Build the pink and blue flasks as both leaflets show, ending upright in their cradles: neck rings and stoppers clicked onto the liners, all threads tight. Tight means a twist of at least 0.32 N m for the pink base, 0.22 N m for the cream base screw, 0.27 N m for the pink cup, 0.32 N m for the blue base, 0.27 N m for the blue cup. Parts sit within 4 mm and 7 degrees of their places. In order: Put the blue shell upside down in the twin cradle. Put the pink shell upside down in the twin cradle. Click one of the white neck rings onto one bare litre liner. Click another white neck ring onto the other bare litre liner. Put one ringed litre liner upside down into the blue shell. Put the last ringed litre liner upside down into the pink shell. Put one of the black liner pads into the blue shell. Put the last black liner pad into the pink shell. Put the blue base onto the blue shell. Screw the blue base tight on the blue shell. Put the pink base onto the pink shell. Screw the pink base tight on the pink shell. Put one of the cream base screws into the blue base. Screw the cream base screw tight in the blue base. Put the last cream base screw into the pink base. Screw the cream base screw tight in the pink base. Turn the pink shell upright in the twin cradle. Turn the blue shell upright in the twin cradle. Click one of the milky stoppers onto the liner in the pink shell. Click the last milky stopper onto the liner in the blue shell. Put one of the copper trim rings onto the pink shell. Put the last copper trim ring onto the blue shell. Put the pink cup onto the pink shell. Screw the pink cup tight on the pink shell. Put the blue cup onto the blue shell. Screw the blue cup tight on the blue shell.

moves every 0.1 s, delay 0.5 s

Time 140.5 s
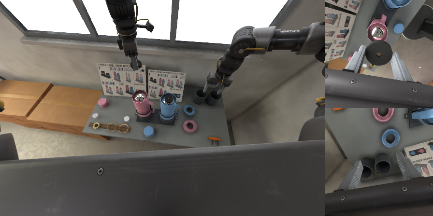C561 R572633350500600500402500520070e617539318 L468589356500600500516500401051e422504315

R500520500e500521500 L500520499e501521500
R500524500e500523500 L500524500e501524501
R500529500e500527501 L499530500e500528502
R500528500e500526501 L500528500e500526502
R500523500e500523500 L500523500e501523501
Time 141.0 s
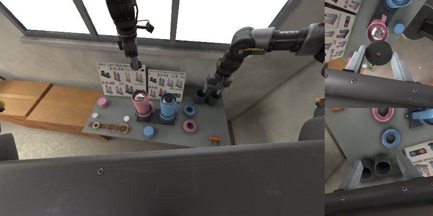C560 R572634350500600500402500520070e617538318 L468589356500600500516500401051e422503315

R500520500e500521500 L500520500500500500500e501521500
R500521499e500522500 L500521499e501522500
R500522499e500522500 L500522499e501523500
R500522500e500522500 L500522500e501522500
R500522500e500523500 L499522500e500523500
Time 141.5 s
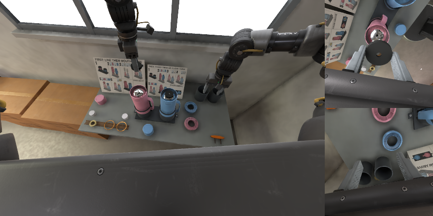C561 R572635350500600500402500520070e617539318 L468591356500600500516500401051e422504316

R500523500e500523500 L500523500e500523500
R500522500e500523500 L500522500e501523500
R500523500e500523500 L500523500e501523500
R499523500e500523500 L500522500e500523500
R500523499e500523500 L500523500e500523500
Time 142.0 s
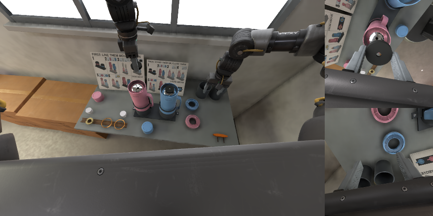C561 R572635350500600500402500520070e617539318 L468591356500600500516500401051e422504316

R500521500e500522500 L500521500e500522500
R500517500e500519499 L499517499e501519499
R500511500e500514499 L500511499e501514498
L500505500
R500501499 L500501500
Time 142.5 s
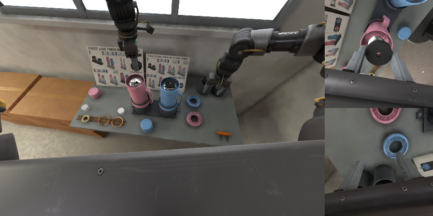C561 R572635350500600500402500520070e617539318 L468590356500600500516500401051e422504316

hold
hold
hold
L495507499
L489514498
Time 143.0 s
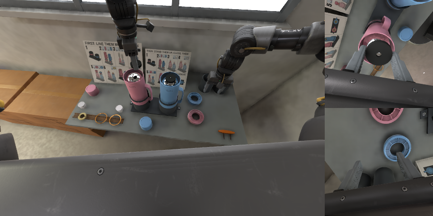C561 R572633350500600500402500520070e617539318 L468589356500600500516500401051e422504315

L484520498
L483522498
L488519499
R500500500 L494516499500501501500
L499513499
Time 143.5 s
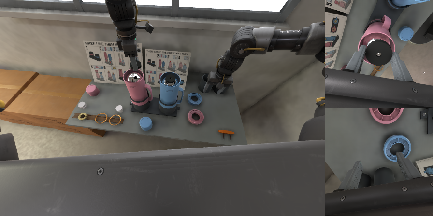C561 R572633350500600500402500520070e617539318 L466590356500600500516500401051e421505315

L500512499
L500512500
L499511500500500499519
L500507500
L500502500500500500500
